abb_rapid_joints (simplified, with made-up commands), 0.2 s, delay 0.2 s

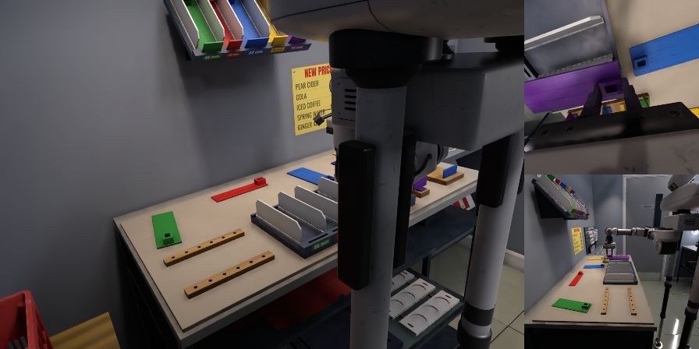R joints 92 98 -84 104 -81 93 -75, 622 -311 126, 1 0 -100, 100 -4 1, 34. Torso joints 639. Base. Camera -126 440 484, 80 -48 -36, -54 -84 -9
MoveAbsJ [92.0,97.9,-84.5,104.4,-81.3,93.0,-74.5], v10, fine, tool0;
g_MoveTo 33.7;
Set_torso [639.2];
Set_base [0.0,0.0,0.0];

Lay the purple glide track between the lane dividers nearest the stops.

MoveAbsJ [92.5,97.7,-84.6,104.0,-81.4,93.5,-78.4], v10, fine, tool0;
g_MoveTo 0.0;
Set_base [0.0,0.1,0.0];
